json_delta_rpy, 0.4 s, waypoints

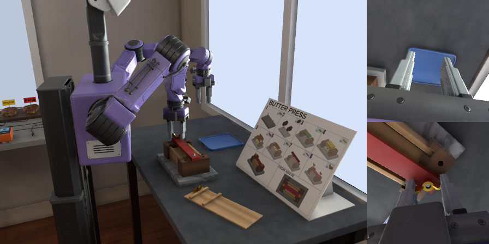R 316 117 109, 0 0 -100, -87 50 0, 41. L 480 361 181, 0 0 -100, 97 23 0, 44. Base. Camera 163 -1246 651, 13 93 -33, 99 -14 -3

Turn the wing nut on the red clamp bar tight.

{"right": {"position": {"x": -0.9, "y": -0.2, "z": -0.1}, "rotation": {"roll": 0.0, "pitch": 0.0, "yaw": -38.9}, "grip": 0.33}, "left": {"position": {"x": 0.0, "y": 0.1, "z": -0.2}}}
